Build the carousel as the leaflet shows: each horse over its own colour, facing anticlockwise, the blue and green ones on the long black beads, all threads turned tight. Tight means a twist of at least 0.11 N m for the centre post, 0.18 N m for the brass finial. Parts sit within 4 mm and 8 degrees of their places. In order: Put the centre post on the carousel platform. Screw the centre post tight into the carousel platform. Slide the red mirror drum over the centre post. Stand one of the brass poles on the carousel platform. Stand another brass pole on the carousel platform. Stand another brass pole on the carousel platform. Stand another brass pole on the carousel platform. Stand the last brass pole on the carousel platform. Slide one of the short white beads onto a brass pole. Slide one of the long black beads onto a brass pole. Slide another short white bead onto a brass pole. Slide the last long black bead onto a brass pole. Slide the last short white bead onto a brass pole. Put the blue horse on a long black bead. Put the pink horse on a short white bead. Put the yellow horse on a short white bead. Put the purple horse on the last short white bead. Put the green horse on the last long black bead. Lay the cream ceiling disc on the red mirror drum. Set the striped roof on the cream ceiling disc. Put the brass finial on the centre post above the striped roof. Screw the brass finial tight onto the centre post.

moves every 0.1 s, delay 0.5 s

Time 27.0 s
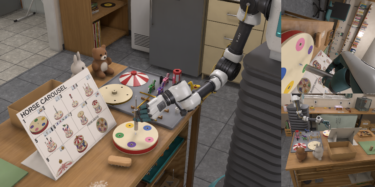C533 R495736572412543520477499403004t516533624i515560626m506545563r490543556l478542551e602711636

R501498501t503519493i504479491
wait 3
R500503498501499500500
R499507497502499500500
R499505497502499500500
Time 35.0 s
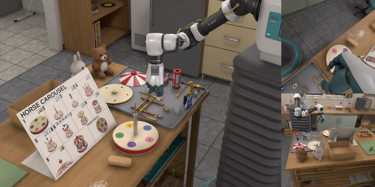C533 R520717597520590540483543411015t515525624i515568626m507543574r490541566l478539559e554686663

hold
hold
hold
hold
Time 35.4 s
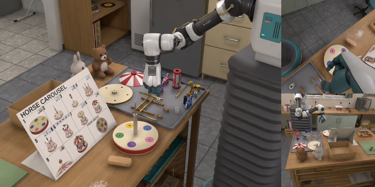C533 R520716596519590540483543411015t515525624i515568626m507543574r490541566l478539559e552685664

R503484500
R501470500
R500459499
R499456498
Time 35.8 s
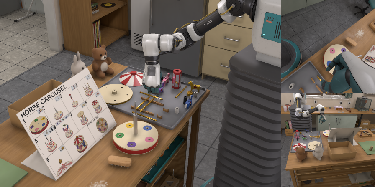C533 R518717596520590540483543411015t515525624i515568626m507543574r490541566l478539559e552685663

R496452495498498498500
R493455491496495497500
R486472485493490495500
R480493480491486493500
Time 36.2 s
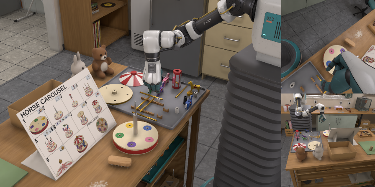C533 R519711596520590540483543411015t515525624i515568626m507543574r490541566l478539559e549681665

R476514477489484492500
R475526476488484492500
R475533477488484493500
R476535477488484493500
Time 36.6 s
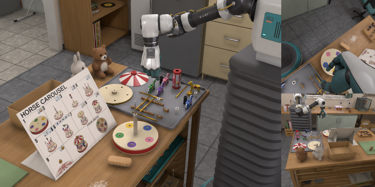C533 R517694595520590538486541410015t515525624i515568626m507543574r490541566l478539559e541670665

R477534478489484494500
R478533479490484494500
R481531482491487495500
R484530486492489496500
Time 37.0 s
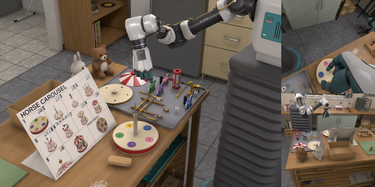C533 R508697586523593529509528404015t515525624i515568626m507543574r490541566l478539559e540679650

R487528489493491497500
R493528493496494498500
R498527497
R501518500
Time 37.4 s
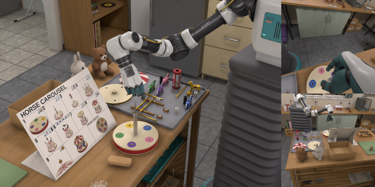C533 R499711577527594520531511406015t515525624i515568626m507543574r490541566l478539559e540682630

hold
hold
R502498501
hold
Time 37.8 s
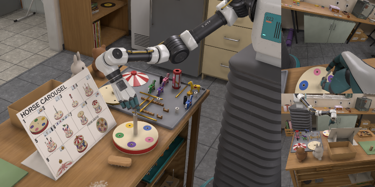C533 R493723572531594515544500410015t515525624i515568626m507543574r490541566l478539559e538677616

hold
hold
R503498501
hold
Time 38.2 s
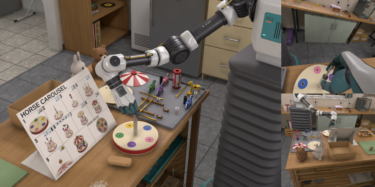C533 R493728572531594515544500410015t515525624i515568626m507543574r490541566l478539559e538676613

hold
hold
R501505500499499500500
R501512500
R501514500
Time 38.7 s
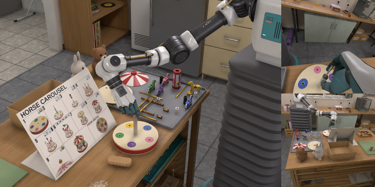C533 R493728572530594515544501410015t515525624i515568626m507543574r490541566l478539559e538676614

R501510500
R502505500
hold
hold
hold
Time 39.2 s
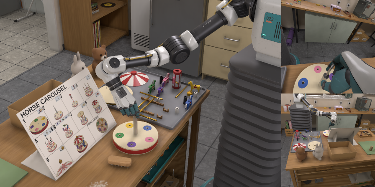C533 R493731572531594515545500410015t515525624i515568626m507543574r490541566l478539559e538676612

hold
R502498500t499504501i500494500
R502499500
R502499500500501500500t500505500i501493500
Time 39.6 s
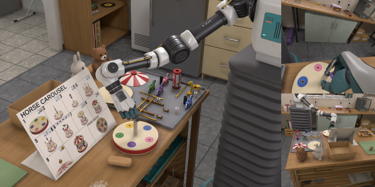C533 R493734572531594515545500411015t515525624i515568626m507543574r490541566l478539559e537674611

Rt501506500i501493500
R502497501500502501500t500506500i500493500
R502497501500505501500t500501499i500497499
R502499502500515500500t500506498i501492497m500500499r500500499
R501499503500525500500t502512496i503486495m500500497r500500497l501500497
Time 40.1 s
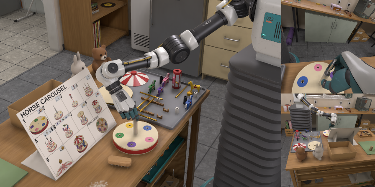C533 R493735572531594515545500410010t515529625i515563626m507543574r490541566l478539559e537674610

R501498504500531500500t502517495i503483494
R502498504500535500500m500500497r500500497
R502498504500542500500t503515495m500500497r500500497l501500498
R502498504500548500500m500500497l501500498
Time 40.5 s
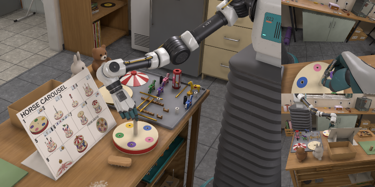C533 R493734571531594513540500408006t515531625i515561626m507543574r490541566l478539559e538676612

R503498504500549500500m500500497r500500497l500500498
R504498503500548500500m500500497r500500497l500500498
R504498502499546500500
R504498502499547500500t504513496m500500497r500501497l500501498
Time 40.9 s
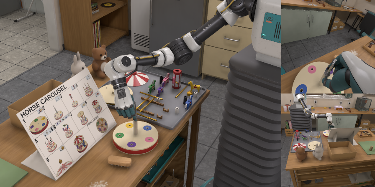C533 R492735572534594500497501400004t513533624i516560626m507543571r490540563l479539557e544687631

R505498501500547501500
R505498501500549501500
R505498501500549501500t505514496m500501498r500501499l500501499
R505498500500551500500
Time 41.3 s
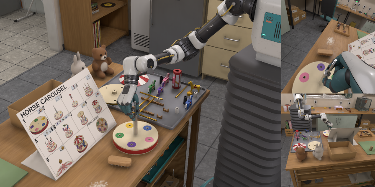C533 R493735572527594480437501422004t513533624i516561626m507543567r490540559l479540554e555693652

R505498499501554500500
R505498498501557500500m500501499r499501499l500501499
R505498498501559500500
R504498497501559500500
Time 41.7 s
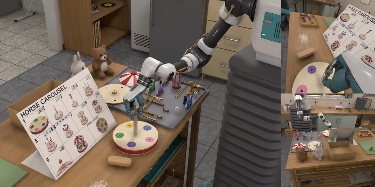C533 R493735573509594467403500475004t514533624i516561626m507543565r490541557l478541552e570703651

R504498496501560500500
R503497496501560500500
R502497495501560500500
R502497496501553500500
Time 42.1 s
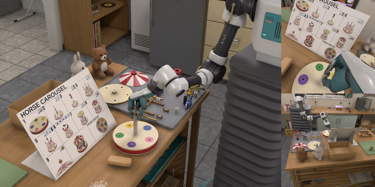C533 R494735573485594469411501546005t515533624i516560626m507545563r490542556l478542551e583710628

R502497497501538500500
R501497498500522500500
R501497499500510499500
hold
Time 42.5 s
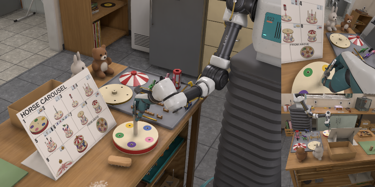C533 R494735572466594493482501598005t515532624i516560626m507545563r490542556l478542551e577702599

R501497500
hold
hold
hold
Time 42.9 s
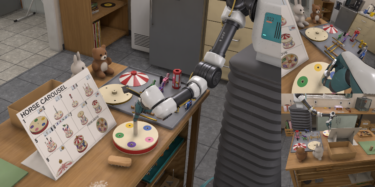C533 R494735572466594506518500598005t515532624i516560626m507545563r490542556l478542551e570694592

hold
R500497499
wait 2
R500497500500499501500t504512496i502486495
Rt501505499i500495499
R500497500500497501500t500499500i500501500
R500497500499492500500t500497500i500503500
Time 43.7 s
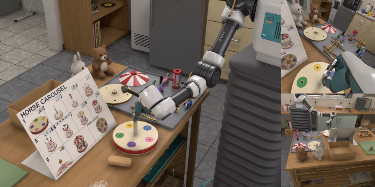C533 R494735572467594507519500598005t515532624i516560626m507545563r490542556l478542551e568693591

R501498501499475500500t501495500i500504500
R502499503500457500500t501494500i500507499m500500503r500498503l500499501
R503499504500445500500t501497500m500499506r500498506l501497503
R501498505500441501500t500499500i500502499m500497506r500498506l501498506
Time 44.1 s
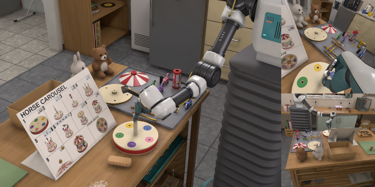C533 R494735572467594507518500598006t514532624i515561626m507545563r490542556l478542551e569693591

R499498504500440501500m499499508r500500503l501499504
R498498503500441501500r500500502l500500502
R498498501500441501500m500500502r500500502l500500502
R498498500500443501500m500500502
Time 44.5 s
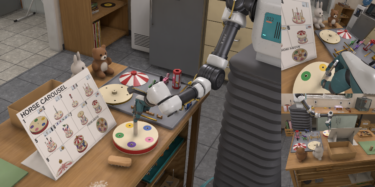C533 R493735572468594492478501597015t515527624i515567626m507545564r490541558l478541551e575700597

R498498500500445500500r500500502
R498498500500447500500r500500502l500500502
R498498499500450500500
R498499498500452499500l501500501
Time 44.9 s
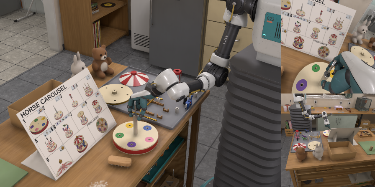C533 R493734573483594471414501551015t515526624i515568625m506543573r490540563l478540556e584710620

R497499498500452499500
R497499498500453499500
R497498498500454499500
R498497497499454499500
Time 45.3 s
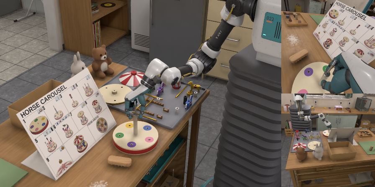C533 R493734573506594467402500479014t515526624i515568625m506543574r490540565l478540559e574706645

R498497497499453499500
R499497497500452500500
R501497496500456500500
R502497496500462500500
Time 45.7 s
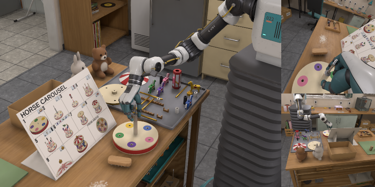C533 R493735572525594479435500424014t515526624i515568625m506543574r490540566l479540559e559696654

R502498498500466500500
R502497499500469500500
R502497499500474500500
R503497499500481500500
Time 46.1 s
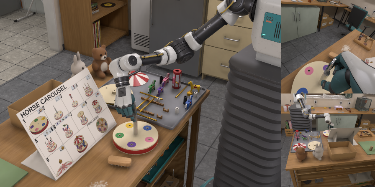C533 R492735572533594498492500400014t515526624i515568625m506543574r490540566l479540559e547689638

R504498500500490501500
hold
hold
R502497501501500500500
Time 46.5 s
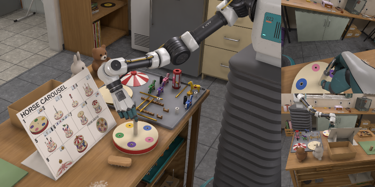C533 R492734572532594512537500407014t515526624i515568625m506543574r490540566l479540559e539679616

hold
R503497499500500500500
R503498501
hold
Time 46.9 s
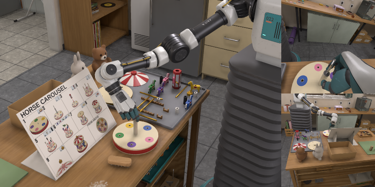C533 R492734571529594516548500413014t515526624i515568625m506543574r490540566l479540559e536671607

hold
hold
R503498500t500505500i500496500
R504499500
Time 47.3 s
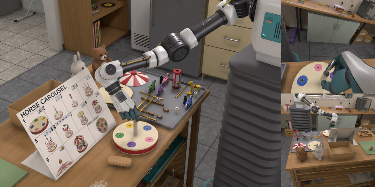C533 R492734571530594517549500413014t515526624i515568625m506543574r490540566l479540559e536670606

R504499500500501500500t500505500i500496500
R504498501t500504500i500496500
R503497501500503500500t500499500i500496500
R503498501500505500500t500499500i500496500
R502498502500514501500
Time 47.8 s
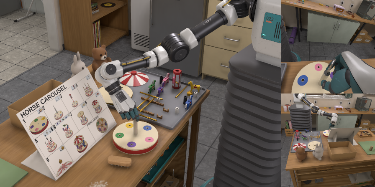C533 R492734572530594516549500413013t515527624i515567625m506543574r490540566l479540559e536670607

R501498503500522501500t501508498i501495498m500500499
R502498503500527500500t501514496i501490496m500500497r500500497l500500498
R501498503500529500500t502517495i502485495
R501498503500536500500i502485495m500500497r500500497l501500497
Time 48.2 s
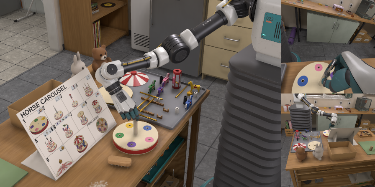C533 R493735572530594516547500412007t515531625i516562625m506543574r490540566l479540559e537673609

R501498503500544500500m500500497r500500497
R502498504499548500500m500500497l501501498
R503498503499548500500m500500497r500500497l500500498
R503498503500546500500
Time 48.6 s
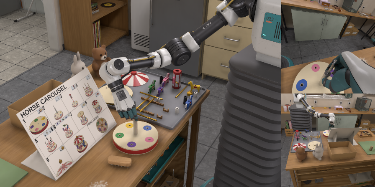C533 R493735572533594509524501403005t514533624i516561625m506543573r490540565l479540559e541683622

R504498502500546501500m500500497r500501497l500500498
R504498502500546501500
R504498502499547501500t503513496m500500497r500501498l500501498
R504498501500548501500
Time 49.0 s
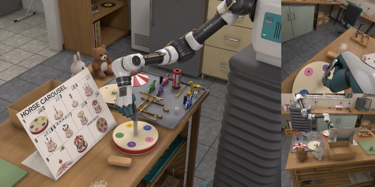C533 R493735572532594490469501405004t514534624i515561625m506544569r490540561l479540555e550691644

R504498501500548501500m500501498r500501498
R504498500501550500500
R504498500501553500500m500501498r500501499l500501499
R505498499501556500500
